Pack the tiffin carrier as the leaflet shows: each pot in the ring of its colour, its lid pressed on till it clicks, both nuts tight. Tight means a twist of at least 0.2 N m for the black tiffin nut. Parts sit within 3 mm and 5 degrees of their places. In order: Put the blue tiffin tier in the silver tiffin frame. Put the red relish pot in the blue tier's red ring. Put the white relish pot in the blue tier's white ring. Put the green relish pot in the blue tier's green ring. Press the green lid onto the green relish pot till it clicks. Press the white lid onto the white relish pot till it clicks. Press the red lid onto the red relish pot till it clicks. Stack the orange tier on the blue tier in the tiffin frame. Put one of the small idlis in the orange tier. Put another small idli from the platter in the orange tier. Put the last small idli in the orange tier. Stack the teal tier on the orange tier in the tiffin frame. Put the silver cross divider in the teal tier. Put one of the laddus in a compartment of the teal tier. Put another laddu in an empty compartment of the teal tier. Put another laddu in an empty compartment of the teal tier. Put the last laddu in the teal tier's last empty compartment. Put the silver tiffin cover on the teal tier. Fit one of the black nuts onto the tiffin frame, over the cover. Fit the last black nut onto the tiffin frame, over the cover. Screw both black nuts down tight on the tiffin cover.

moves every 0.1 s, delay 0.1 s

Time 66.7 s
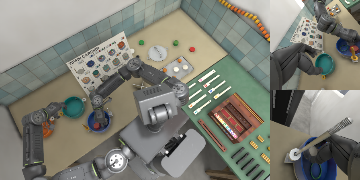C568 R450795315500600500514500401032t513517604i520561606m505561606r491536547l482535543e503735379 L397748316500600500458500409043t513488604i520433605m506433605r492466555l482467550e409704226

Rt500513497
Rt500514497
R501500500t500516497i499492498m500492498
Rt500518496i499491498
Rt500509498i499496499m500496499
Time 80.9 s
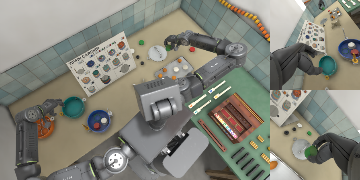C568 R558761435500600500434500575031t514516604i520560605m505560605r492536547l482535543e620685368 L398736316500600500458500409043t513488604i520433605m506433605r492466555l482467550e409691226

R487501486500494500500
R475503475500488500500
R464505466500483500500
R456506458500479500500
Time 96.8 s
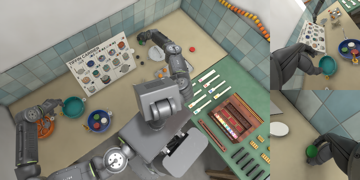C568 R513804477500600500434500575044t513510605i520567605m505567605r492534555l482533550e557729398 L397735316500600500458500409043t513488604i520433605m506433605r492466555l482467550e409691226

Rt500504500i500495500m500495500
Rt500504500i500495500m500495500
Ri500498500m500498499
Rt501516497i499494499m500493498r500500498l500500498
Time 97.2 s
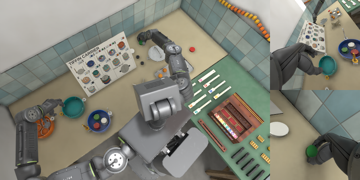C568 R513804477500600500434500575040t513511605i520563605m505563606r492534555l482533550e557729398 L397735316500600500458500409043t513488604i520433605m506433605r492466555l482467550e409691226

Rt502528493i499489498m500489496
R500496499t502530492i498486497m500487496r500500497
R500491498t502530491i498483496m500484495l501500498
R500480499m500483495r500500498
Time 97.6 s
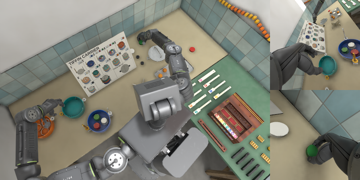C568 R513803477501600500434500575036t512514604i520563605m505563605r492534552l482533548e557729398 L397735316500600500458500409043t513488604i520433605m506433605r492466555l482467550e409691226

R501467498t503530491r500500498l501500498
R502453498m500484495r500500498l500500498e529471508
R502441498e530465508
R501433498r499500498l500500498
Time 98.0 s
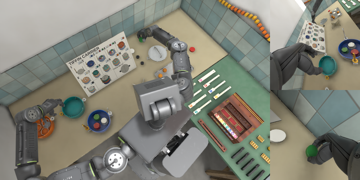C568 R513790477501600501434500575036t512514605i520562605m505562605r492534550l483533545e566721401 L398735316500600500458500409043t513488604i520433605m506433605r492466555l482467550e409691226

R501429498
R501428498
R501427498r500501499l500501499
R500427497
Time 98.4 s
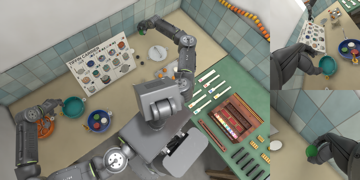C568 R513767477501600501434500575036t512514605i520562605m505562605r492534549l482533544e574710401 L397735316500600500458500409043t513488604i520433605m506433605r492466555l482467550e409691226

R498427493499498500500
R495429487499495500500
R491432479500492500500t504531490r500501499l500501499
R486439469500488500500e509479499
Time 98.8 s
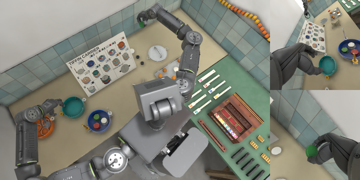C568 R511745473501600501431500572036t513514605i520562605m505562605r492535548l482534543e578703401 L398735316500600500458500409043t513488604i520433605m506433605r492466555l482467550e409691226

R481447458500485500500e509483498
R476458449499481500500
R472470442499479500500
R470481438499477500500
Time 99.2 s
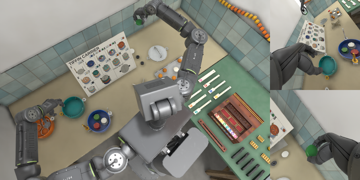C568 R504730459500600501419500558036t514514605i520563605m505562605r492535547l482535543e582699400 L398735316500600500458500409043t513488604i520433605m506433605r492466555l482467550e409691226

R469490436499476500500
R469496435499475500500
R468498435499475501500
R468499434499475501500
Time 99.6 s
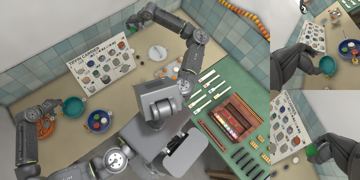C568 R494727438500600501406500535036t514514605i520563605m505562605r492535547l482535543e582699400 L397735316500600500458500409043t513488604i520433605m506433605r492466555l482467550e409691226

R468499434499475500500e487500505
R468499434499475500500e483499506
R468499434499475500500
R468500434499475500500
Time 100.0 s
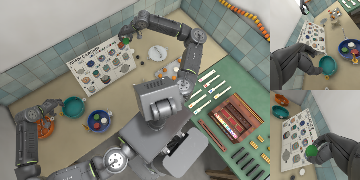C568 R484727417500600501400500508036t514514605i520563605m505562605r492535547l482535543e578699402 L397735316500600500458500409043t513488604i520433605m506433605r492466555l482467550e409691226

R468500434499475500500
R468500434499475500500
R469499434499475500500
R469499434499475500500e457502506
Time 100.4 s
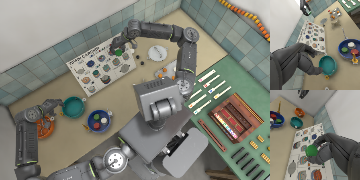C568 R473727396500600501402501481036t514514605i520563605m505562605r492535547l482535543e568700404 L397735316500600500458500409043t513488604i520433605m506433605r492466555l482467550e409691226

R469499434499475501500e453503504
R469499435499475501500e450502502
R469500435499475501500e446503499
R469500435499475500500e443503496
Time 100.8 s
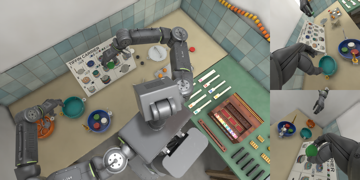C568 R462727375500600501411500454036t514514605i520563605m505562605r492535547l482535543e552701405 L397736316500600500458500409043t513488604i520433605m506433605r492466555l482467550e409691226

R469500435499476500500e440501492
R470500436500476500500
R470500436500476501500
R470502436500476501500
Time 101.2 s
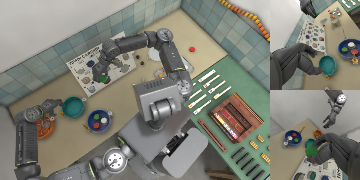C568 R452728354501600501427501431036t514514605i520563605m505562605r492535547l482535543e533701402 L397736316500600500458500409043t513488604i520433605m506433605r492466555l482467550e409691226

R471507437499477501500
R472515440499478500500t502531491r500501499
R474524444499480500500
R478534452500482501500e459517471
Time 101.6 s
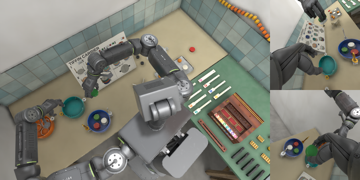C568 R442732334501600500447501415036t514514605i520563605m505562605r492536547l482535543e514704393 L397736316500600500458500409043t513488604i520433605m506433605r492466555l482467550e409691226

R482543460500485501500e469521474
R487551470500488501500
R491556479499492501500
R495558487500495501500
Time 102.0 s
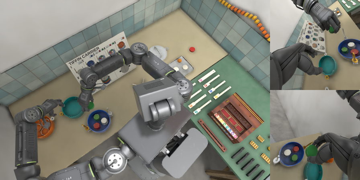C568 R436747323501600500461500408036t514514605i520562605m505562605r492536547l482535543e505712385 L397736316500600500458500409043t513488604i520433605m506433605r492466555l482467550e409691226

R498559493
R500560497500499501500
R501560499e505529491
R502559500
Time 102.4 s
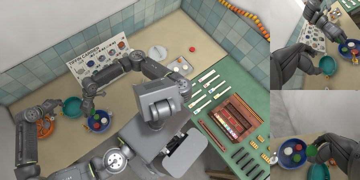C568 R435767321500600500463500407036t514514605i520562605m505562605r492536547l482535543e505722381 L397736316500600500458500409043t513488604i520433605m506433605r492466555l482467550e409691226

R502559500
R502553500
R502543500
R502529500
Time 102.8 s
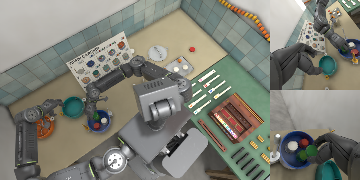C568 R435784321500600500463500407036t514514605i520562605m505562605r492536547l482535543e507731378 L397736316500600500458500409043t513488604i520433605m506433605r492466555l482467550e409691226

R502516500
hold
hold
hold
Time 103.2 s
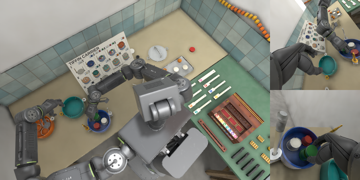C568 R436789321500600500463500407036t514514605i520562605m505562605r492536547l482535543e507733377 L397736316500600500458500409043t513488604i520433605m506433605r492466555l482467550e409691226

hold
hold
hold
R502499501
R503500501
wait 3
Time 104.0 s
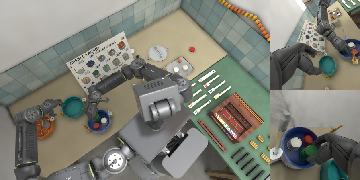C568 R436789321500600500463500407036t514514605i520562605m505562605r492536547l482535543e508733377 L397736316500600500458500409043t513488604i520433605m506433605r492466555l482467550e409691226

R502502500
R502504500
R502506500
R502507499
R502508499
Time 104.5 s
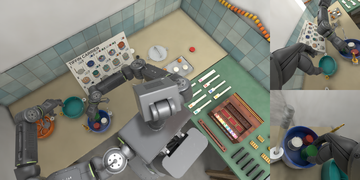C568 R436791321500600500463500407036t514514605i520562605m505562605r492536547l482535543e508734376 L397736316500600500458500409043t513488604i520433605m506433605r492466555l482467550e409691226

R502508500
R502508500
R502507500t501531491
R501507500
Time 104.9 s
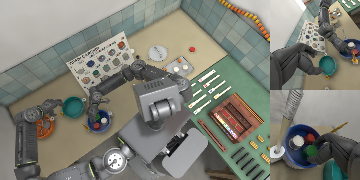C568 R436794321500600500463500407036t513514605i520562605m505562605r492536547l482535543e508735376 L397736316500600500458500409043t513488604i520433605m506433605r492466555l482467550e409691226

R501507500
R501508500
R502509500
hold
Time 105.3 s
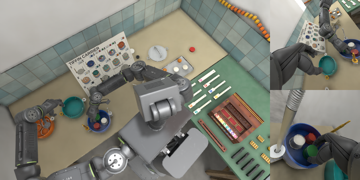C568 R436795321500600500463500407036t512514605i520562605m505562605r492536547l482535543e508736375 L398735316500600500458500409043t513488604i520433605m506433605r492466555l482467550e409691226

R501507501500500500500
hold
hold
hold
Rt502516497i499492499m500493498
